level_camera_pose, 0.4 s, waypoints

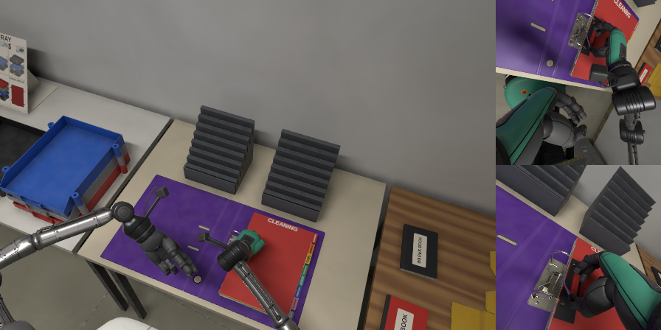R 14 1094 532, -3 100 4, 47 -2 88, 33, tips 15 28 123, 25 81 125, 6 71 124, -10 40 59, -21 36 56. L -126 923 395, 70 7 -71, -16 -95 -25, 7, tips 14 -35 124, 24 -58 126, 6 -58 125, -10 -40 66, -21 -39 60. Base. Camera 1137, 2 78 62, 100 -2 0
R503773383497600504547498588033t500500500i500500500m500500500r500500500l500500500 L469731349570507429484405475007t500500500i500500500m500500500r500500500l500500500 B500500500

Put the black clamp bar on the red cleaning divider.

R503774383497600504547498588034t500499500i500501500m500501500l501500500 Lt500499500l501500500
